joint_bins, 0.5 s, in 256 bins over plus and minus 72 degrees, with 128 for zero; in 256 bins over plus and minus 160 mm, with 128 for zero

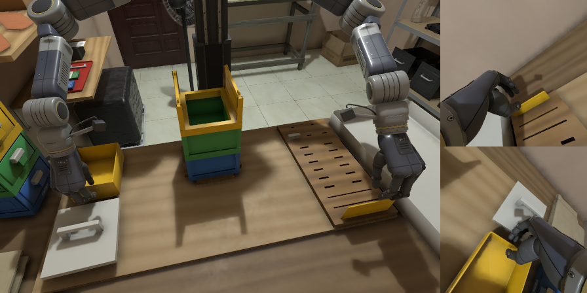R joints 66 72 -107 58 84 -46 -4, 513 -461 72, -29 -1 -96, 96 1 -29, 22, tips 15 29 125, 24 65 125, 6 66 126, -10 41 66, -22 39 60. L joints 34 68 -87 48 55 -36 25, 719 268 139, 12 -1 -99, -99 1 -12, 16, tips 15 -31 124, 24 -63 125, 6 -63 126, -10 -40 66, -22 -39 60. Torso joints 704. Base. Camera 980 -164 627, -70 12 -70, 19 98 -2

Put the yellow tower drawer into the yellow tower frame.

128 128 128 128 128 128 128 59 128 128 128 128 128 128 128 128 128 128 128 128 128 128 128 125 124 129 121 126 133 127 44 128 128 128 128 128 128 128 128 128 128 128 128 128 128 128 128 128 128 128
